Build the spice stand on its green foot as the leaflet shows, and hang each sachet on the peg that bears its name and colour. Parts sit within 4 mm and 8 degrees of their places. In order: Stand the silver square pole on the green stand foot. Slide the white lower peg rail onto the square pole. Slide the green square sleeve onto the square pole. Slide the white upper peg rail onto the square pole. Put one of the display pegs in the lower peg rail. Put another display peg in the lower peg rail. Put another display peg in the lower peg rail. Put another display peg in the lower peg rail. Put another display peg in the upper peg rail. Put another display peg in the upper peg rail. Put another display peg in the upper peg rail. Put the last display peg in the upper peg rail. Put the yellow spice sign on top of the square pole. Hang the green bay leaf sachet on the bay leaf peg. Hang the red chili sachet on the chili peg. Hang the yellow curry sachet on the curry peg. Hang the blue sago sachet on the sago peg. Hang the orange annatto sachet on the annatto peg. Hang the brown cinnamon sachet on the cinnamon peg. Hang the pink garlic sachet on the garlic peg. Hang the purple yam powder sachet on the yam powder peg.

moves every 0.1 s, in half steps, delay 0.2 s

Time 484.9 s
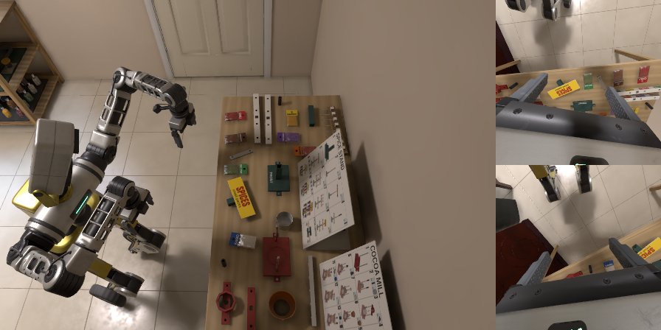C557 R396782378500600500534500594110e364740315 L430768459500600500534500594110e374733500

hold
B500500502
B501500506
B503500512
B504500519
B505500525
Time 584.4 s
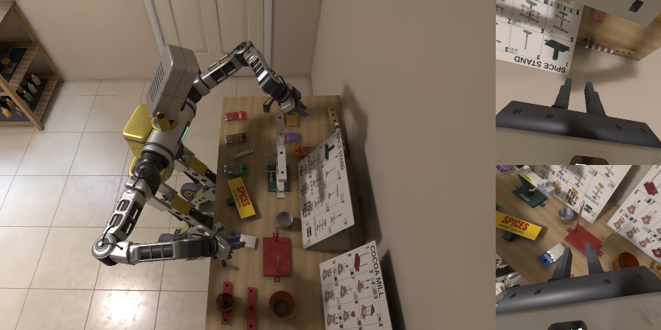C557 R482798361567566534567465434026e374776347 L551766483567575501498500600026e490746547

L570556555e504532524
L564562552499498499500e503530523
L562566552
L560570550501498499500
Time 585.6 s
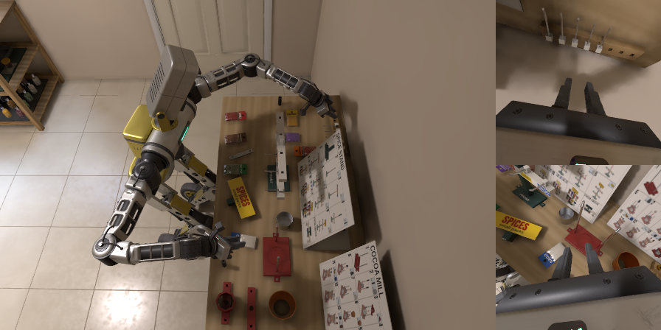C557 R482798361567566534567466434026e374777347 L591813517567574504494500600026e494770555

L535580541
L526572533
L514554523
L503534511
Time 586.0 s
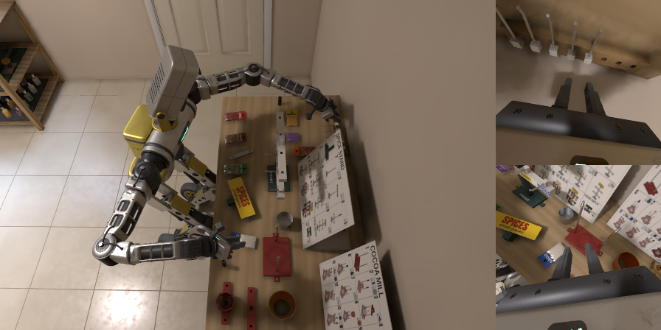C557 R482798361567566534567466434026e374777347 L599831526567575504493500600026e496780551

L499514504
L499504501
hold
hold
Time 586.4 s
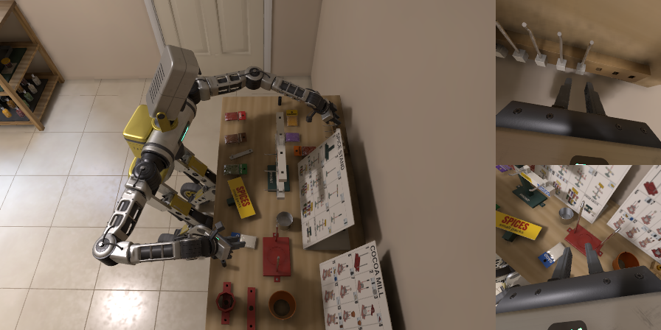C557 R482798361567566534567466434026e374777347 L599836527567574504493500600026e496782550

L499506499
L500514497
L500524497
L500528497
L499526499
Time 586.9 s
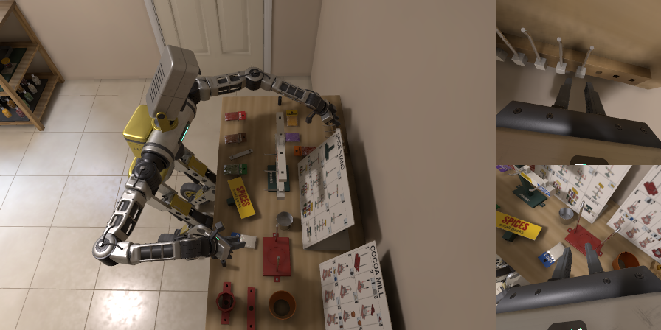C557 R482798361567566534567466434026e374777347 L599839527567574504493500600026e496784550

L500518500
hold
L500502500
L500500500500500500474e504492496
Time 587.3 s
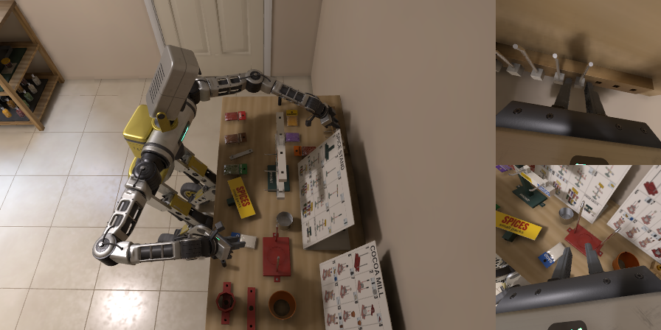C557 R482798361567566534567466434026e374777347 L599843527567574504493500600026e496786549

hold
hold
hold
hold
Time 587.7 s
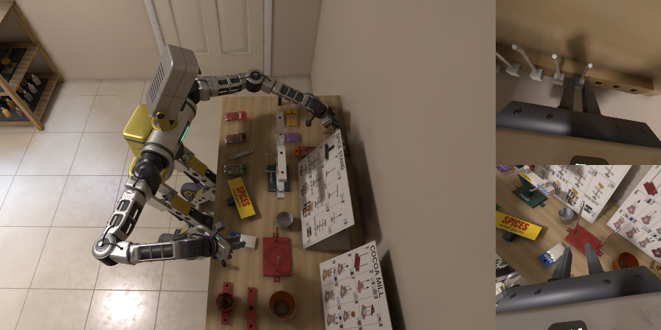C557 R482798361567566534567466434026e374776347 L599843527567574504493500600015e496785548

hold
L500486500
L500470500
L499442499
L496420499
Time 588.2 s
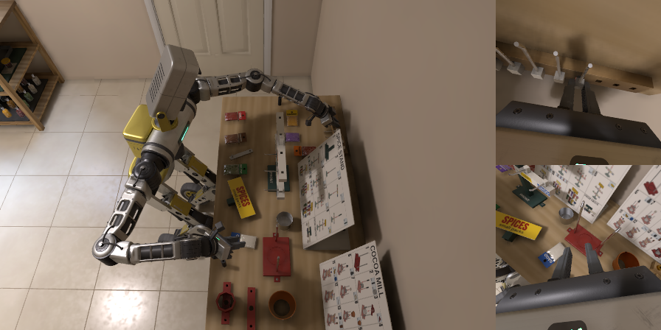C557 R482798361567566534567466434026e374776347 L599839527567574504493500600015e496783549

L490404498
L480398494
L465400490e481450535
L449410485500502500500e478454541
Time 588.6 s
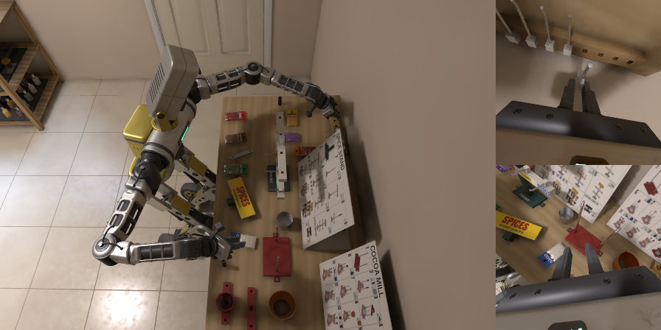C557 R482798361567566534567466434026e374776347 L596819526567574504493500600015e494775554

L431428481e471464548
L415442476500502500500e468474551
L407450476501502501500e466478548
L407452479500504503500e468478539
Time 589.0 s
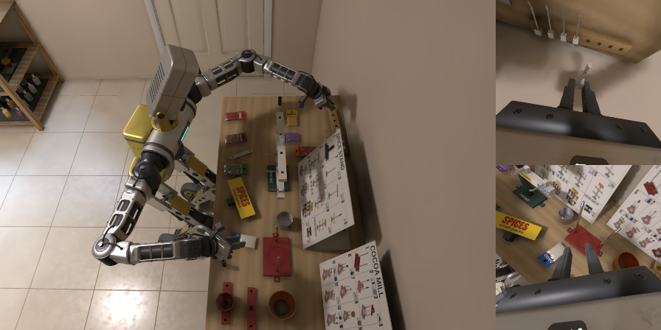C557 R482798361567566534567466434026e374776347 L581802522567574504495500600015e488766565

L408450481
L410444485500502500500
L412442488500502500500
L414438489
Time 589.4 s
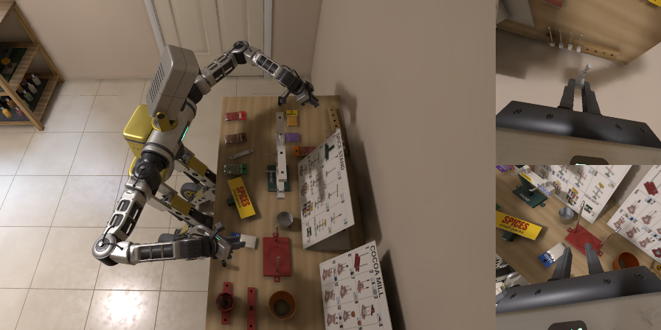C557 R482798361567566534567466434026e374776347 L561790518567574502497500600015e481762573

L414436489500502503500
L412438488500504503500
L410448482e482474510
L407460473500502500500
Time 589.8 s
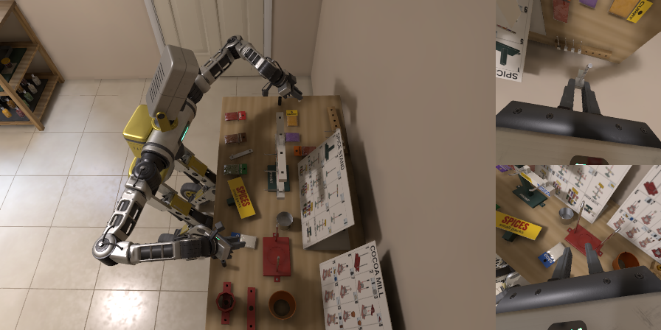C557 R482798361567566534567466434026e374776347 L544778516567574501498500600015e477759577

L406484461
L411510449500502503500
L426538441500504503500
L438560437
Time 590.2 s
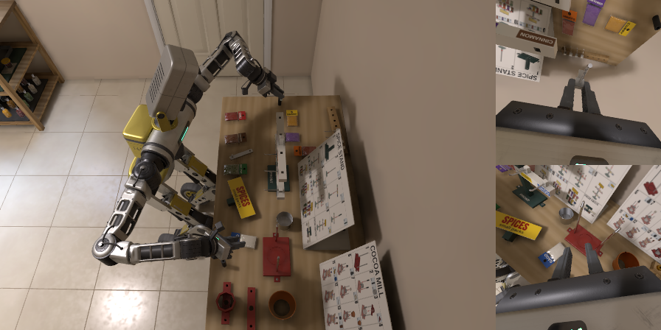C557 R482798361567566534567465434026e374776347 L521772508567574500500500600015e475753576

L458580437499502501500e533492459
L478588443499502501500e536500457
L503592455e537518461
L527594468e533534471
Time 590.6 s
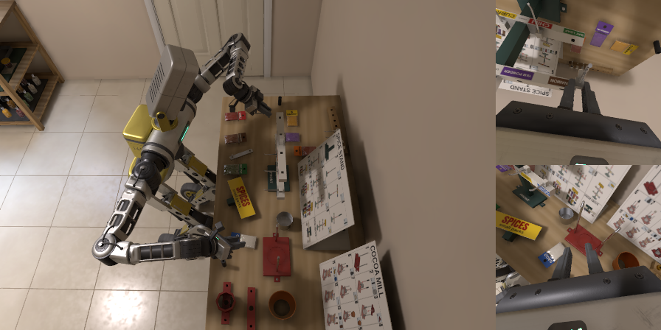C557 R482798361567566534567465434026e374776347 L512788495567574499502500600015e482752567

L545584481
L552570491
L542548498
L528526500
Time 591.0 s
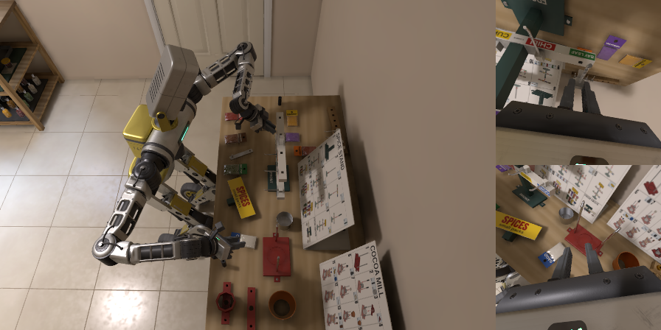C557 R482798361567566534567466434026e374776347 L520807490567575499502500600015e488760562

L514510503
L504504501
hold
hold
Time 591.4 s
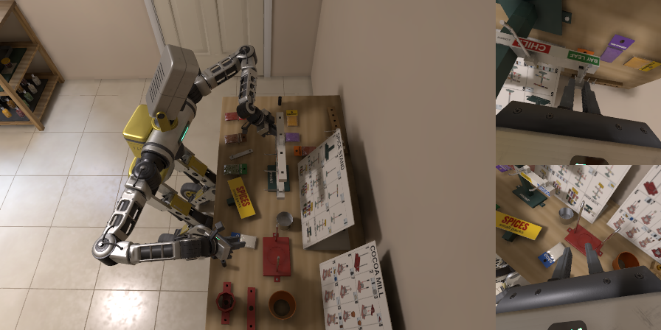C557 R482798361567566534567466434026e374776347 L524811490567574498502500600015e488762563

L500500500
L500504500
L500508500
L500510500
L500512500
L500512500
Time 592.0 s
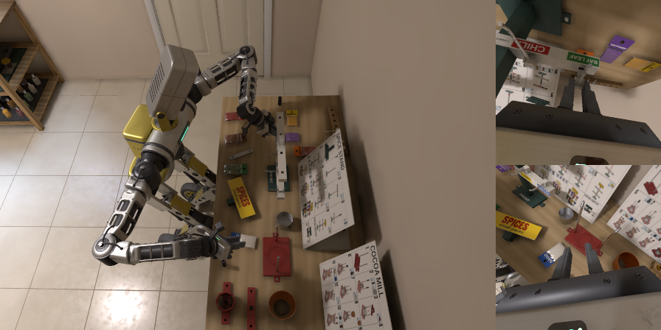C557 R482798361567566534567466434026e374776347 L524812490567574499502500600015e489763562

L500508500
hold
hold
hold
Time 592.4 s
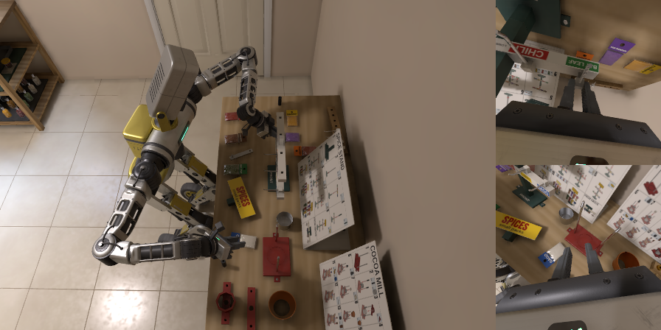C557 R482798361567566534567466434026e374776347 L524814490567574498502500600015e489764562

L500508500
L499514499
L499514499
L499510501
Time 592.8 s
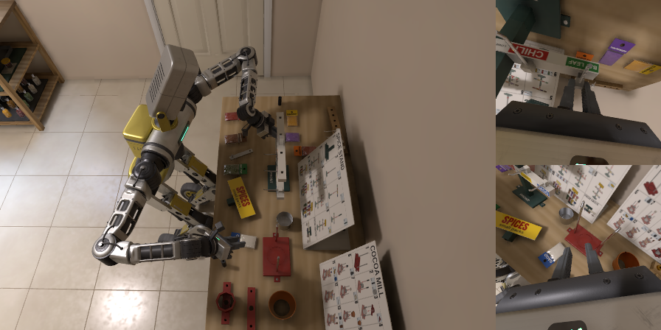C557 R482798361567566534567466434026e374776347 L524814490567574498502500600015e489764562

L499506501
L500504500500500500511
hold
hold
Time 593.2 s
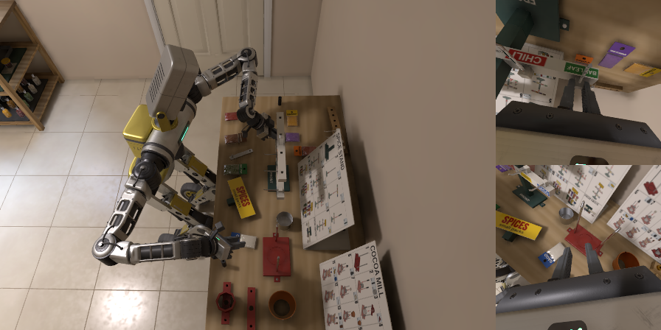C557 R482798361567566534567466434026e374776347 L524817490567574498502500600017e489765562

hold
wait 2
L492490500
L480476500e496478501
L463456502
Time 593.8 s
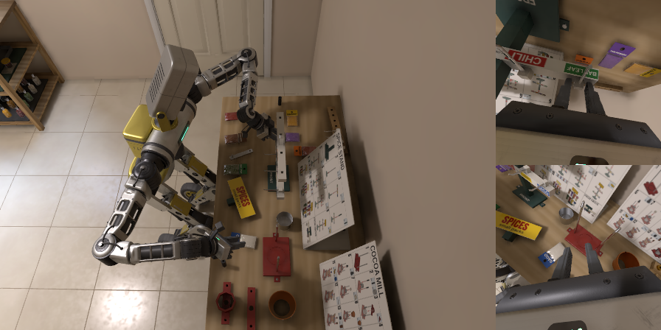C557 R482798361567566534567466434026e374776347 L523816490567574498502500600026e489765562

L452438502
L452418505
L462406507
L483398511500498500500
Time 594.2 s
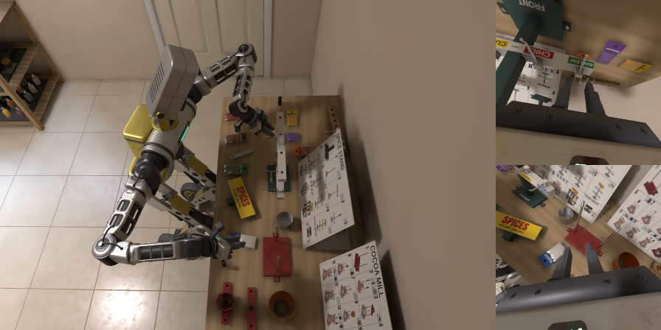C557 R482798361567566534567466434026e374776347 L514803490567574498502500600026e487757563

L504396513500496500500e476456510
L525400517
L542406520500498500500
L559426526500498500500
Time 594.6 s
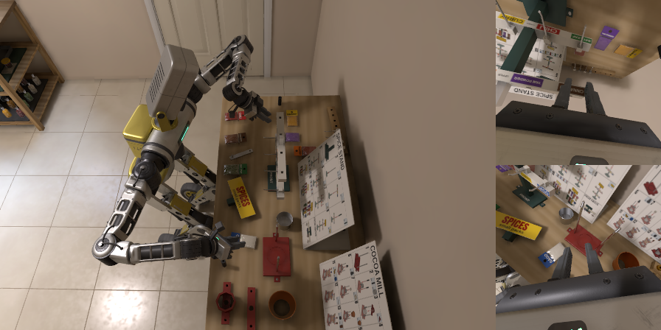C557 R482798361567566534567465434026e374776347 L513783493567574499501500600026e483750564

L572450533500498500500
L582484543
L586514550501498499500
L584538552501496499500e494530525
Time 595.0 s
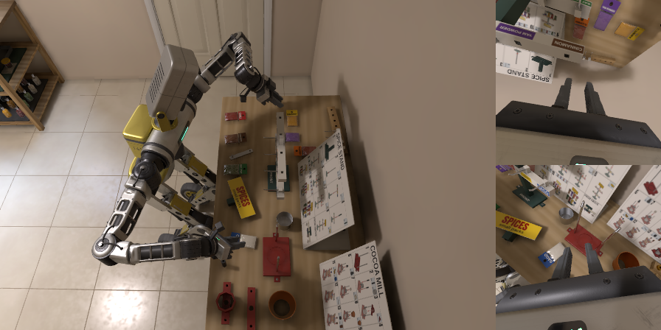C557 R482798361567566534567466434026e374776347 L529769501566575500499501600026e480750568

L576554549e493532524
L572564547e494536523
L569570545499498499500
L567574540499496499500
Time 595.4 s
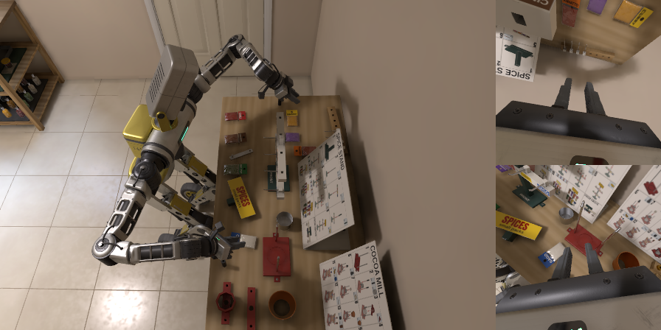C557 R482798361567566534567466434026e374776347 L546780512567575502498500600026e479757574

L569576536
L570574532501498499500
L569576528
L569578519500498500500
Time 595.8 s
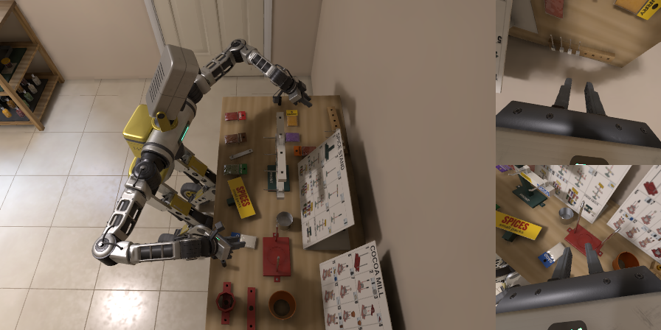C557 R482798361567566534567465434026e374776347 L562796520567574503495500600026e480765575

L571578512e527520471
L569580502499498499500e530516462
L571580495499498499500e534524452
L571580489500498500500
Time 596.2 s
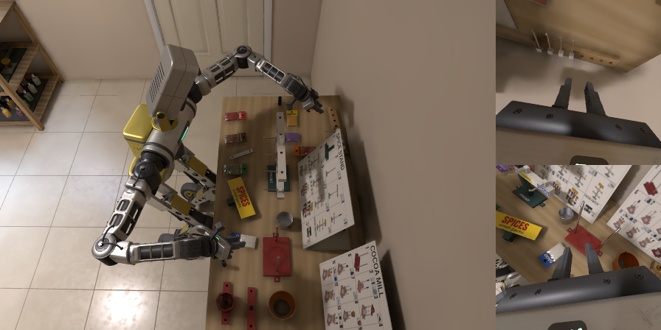C557 R482798361567566534567465434026e374776347 L577814524567574504494500600026e486769568

L569578485
L565570481
L558556479499498499500
L543532481
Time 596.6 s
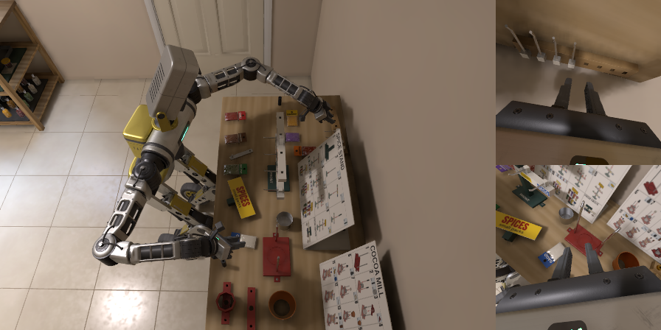C557 R482798361567566534567465434026e374776347 L593831522566575505493500600026e494778554

L527512482
L513502487
hold
hold
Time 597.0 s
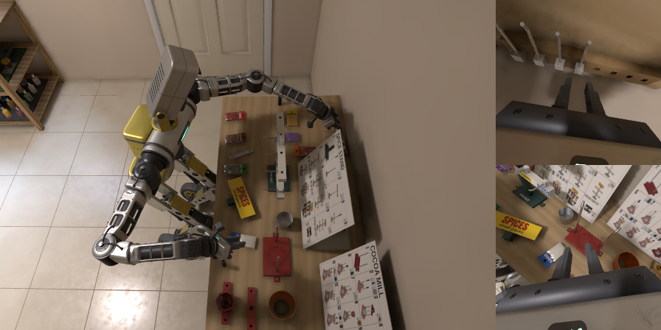C557 R482798361567566534567466434026e374776347 L600836519567574505492500600026e498782544

hold
L500506497
L499514496500502500500
L499524496
L499528499
